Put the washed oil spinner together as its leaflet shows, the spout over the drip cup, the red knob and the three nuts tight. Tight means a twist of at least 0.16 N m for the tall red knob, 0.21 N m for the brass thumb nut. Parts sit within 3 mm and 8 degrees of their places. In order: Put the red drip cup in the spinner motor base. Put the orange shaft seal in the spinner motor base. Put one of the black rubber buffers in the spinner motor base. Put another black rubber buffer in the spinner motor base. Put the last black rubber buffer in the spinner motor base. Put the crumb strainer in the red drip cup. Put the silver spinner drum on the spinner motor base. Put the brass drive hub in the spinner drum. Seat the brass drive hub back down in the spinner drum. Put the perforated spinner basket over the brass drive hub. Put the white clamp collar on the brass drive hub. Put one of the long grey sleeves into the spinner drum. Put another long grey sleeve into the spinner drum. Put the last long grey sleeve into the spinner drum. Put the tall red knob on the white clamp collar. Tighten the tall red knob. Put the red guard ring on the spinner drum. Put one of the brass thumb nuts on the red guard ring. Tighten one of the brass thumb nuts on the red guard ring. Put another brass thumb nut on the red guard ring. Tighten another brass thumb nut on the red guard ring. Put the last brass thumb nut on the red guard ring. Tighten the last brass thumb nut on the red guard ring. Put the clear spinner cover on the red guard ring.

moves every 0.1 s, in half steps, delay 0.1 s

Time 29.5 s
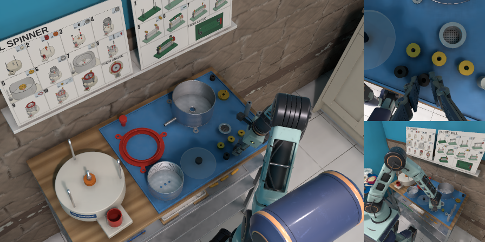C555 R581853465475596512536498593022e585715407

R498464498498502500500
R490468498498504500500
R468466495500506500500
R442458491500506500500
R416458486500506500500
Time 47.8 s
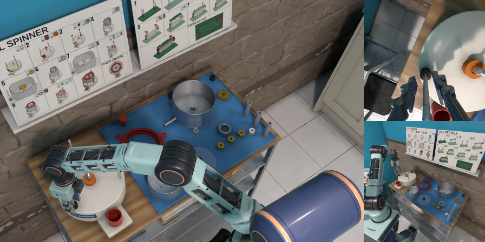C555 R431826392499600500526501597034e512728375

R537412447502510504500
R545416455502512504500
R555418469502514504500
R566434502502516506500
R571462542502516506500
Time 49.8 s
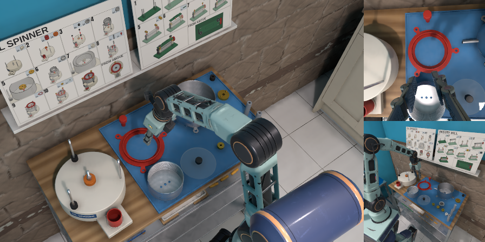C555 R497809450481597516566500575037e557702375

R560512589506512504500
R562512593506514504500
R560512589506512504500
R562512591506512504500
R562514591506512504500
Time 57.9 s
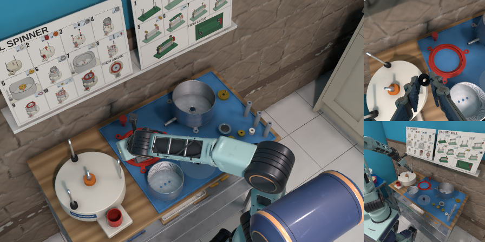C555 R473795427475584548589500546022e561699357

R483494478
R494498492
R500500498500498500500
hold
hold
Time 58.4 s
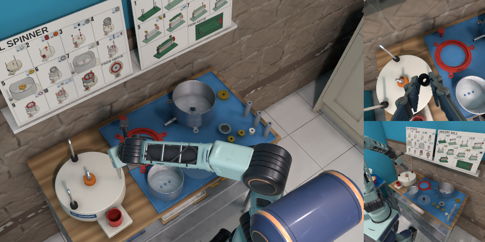C555 R469793420475585547588500548022e560699356

hold
R500516502
R500532504
R498532504500500502500
R498522502
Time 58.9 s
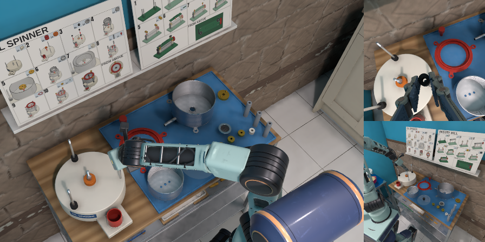C555 R469798421475585547588500548022e558699356

R500516500
R500518498
R500534498
R500556498
R500558502
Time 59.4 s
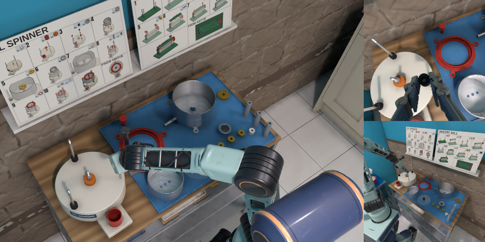C555 R468804421474585547588500548022e555700355

R502556500
R500556500
R500558500
R500556500
R502556500
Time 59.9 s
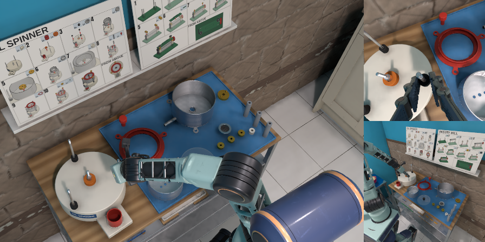C555 R468818421474585547588500548023e544703353

R502556500
R502552500
R500540500
R502524500
R502512500
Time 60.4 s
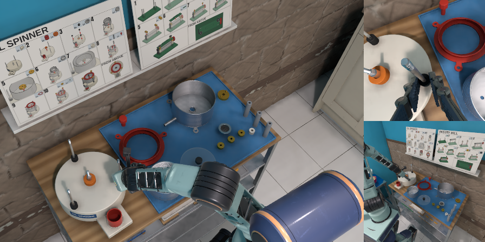C555 R468833421474584547588500548023e533709350

hold
hold
R500504500498500498511
hold
R500502502500500500500
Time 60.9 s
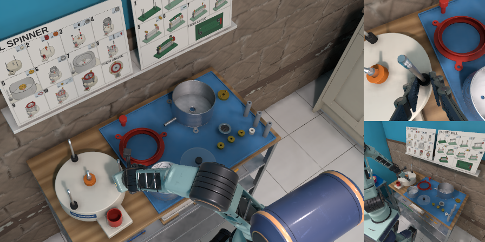C555 R468834421475585546588500548030e532709350

hold
R500488498
R500470496
R504456492498502500500
R508456488498502498500
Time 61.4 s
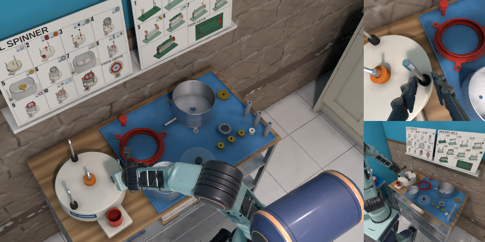C555 R469829420474585547588500548034e534708350

R512462486496502498500
R518466482494502498500
R538468493492504496500
R562472509490506494500
R579486532486508492500
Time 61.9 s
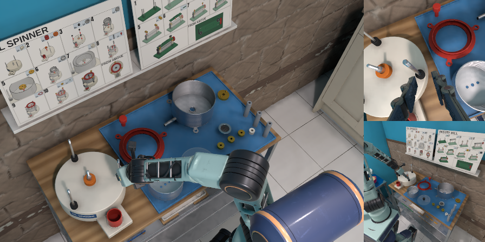C555 R476819417478588543589501546034e548702354

R585504552486508492500
R583518564488506494500
R580522566488506494500
R578522566490506494500
R580524568490506494500
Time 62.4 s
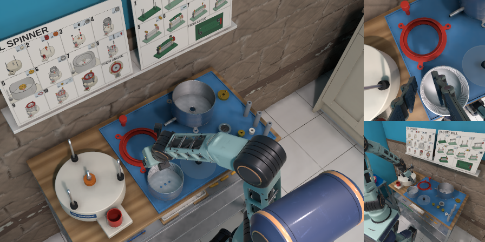C555 R498822432485593533592501540034e557700361

R578522566490506496536
R580522568490506496500
R580524568488506494500e479514544
R580524568488506494500
R578524566490506496500
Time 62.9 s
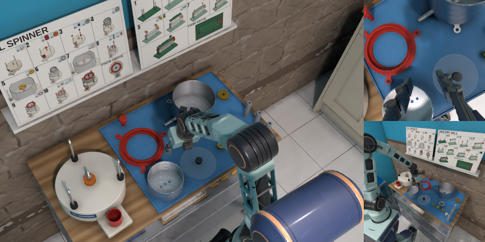C555 R520828450491597523594501534060e554702372

R580524568490506496500
R580524568490506496500
R578522566490506496500
R580522566490506496500
R580522568490506496500
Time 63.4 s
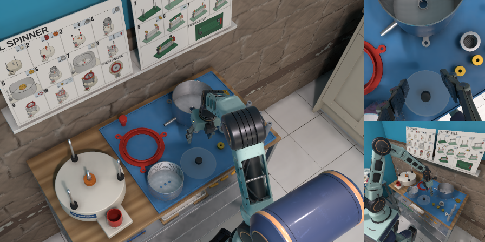C555 R543834468495599513596501529070e552708389

R578524566490506496500
R578524566490506496500
R575522564490506496500
R565518556492504496500
R551514541494504498500
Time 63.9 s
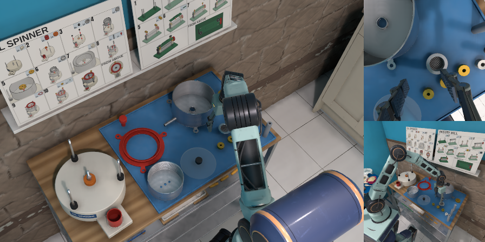C555 R564840485499600503597501524070e554719410

R529508523
R514504512500500498500
hold
hold
hold
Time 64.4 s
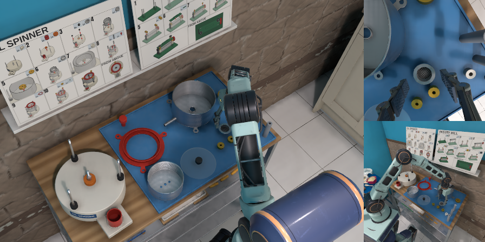C555 R570842490500600500597500523070e556725417

hold
hold
R500514500
R500528500
R500538500
R500538500
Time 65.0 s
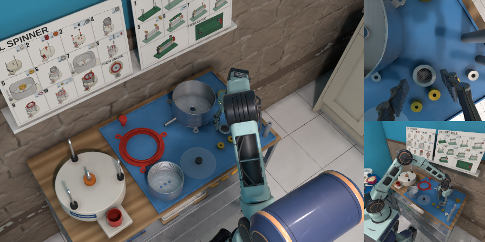C555 R570846490500600501597500523070e556726418

R500530500
R500520500e494510508
Re494506504
R500502500
hold
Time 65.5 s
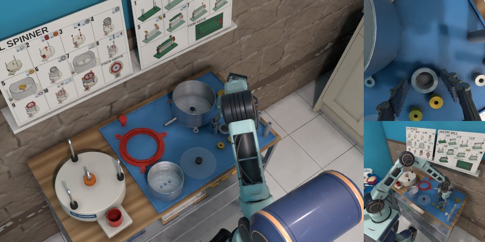C555 R570852490500600501597500523070e555729421

R500500500500500500460
R500500500500500500460
R500500500500500500460
R500500500500500500460
R500500500500500500460
R500500500500500500490
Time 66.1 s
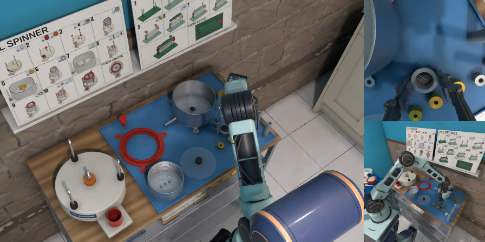C555 R570852490500600501597500523052e555729420

R500496500500500500490
R500480500500500500490
R500462500500498500500
R500458500500496500500
R498462500500494500500
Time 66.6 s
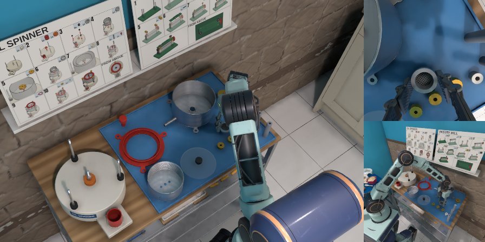C555 R570848490500600501597500524052e555727419

R488460490500488500500
R475452475500482500500
R453456453500480500500
R436468434498480500500
R424480424498480500500
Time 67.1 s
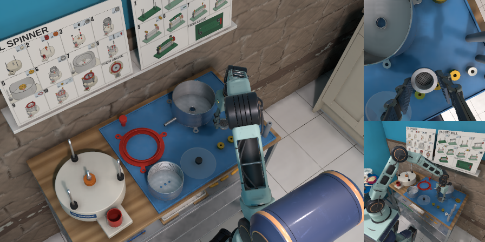C555 R564836484499600502593500536052e555719410

R422490422498482500500
R422494422498482500500
R424496424498484500500
R422496422500484500500
R424494422500484500500
